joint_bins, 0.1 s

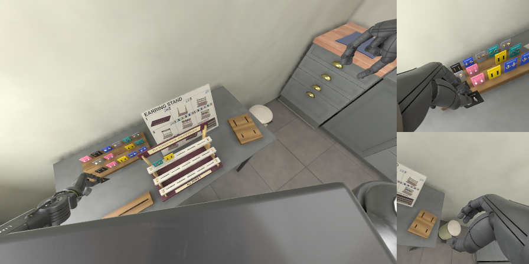R joints 75 105 -42 126 98 -80 26, 359 -399 1371, 0 0 -100, 100 0 0, 36, tips 13 15 104, 20 63 105, 5 63 105, -9 34 56, -18 32 50. L joints -42 72 -14 107 -27 -24 130, 328 411 910, 20 -27 -94, -89 -46 -5, 0, tips 12 -32 105, 20 -41 105, 5 -43 106, -8 -34 49, -18 -34 44. Torso joints 921. Base. Camera 118 -10 1576, 51 -7 -86, -14 -99 0

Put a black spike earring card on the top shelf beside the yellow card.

128 128 128 128 128 128 128 114 128 128 128 128 128 128 128 128 128 128 128 128 128 128 128 125 121 126 141 124 116 123 0 128 128 128 128 128 128 128 128 128 128 128 128 128 128 128 128 128 128 128
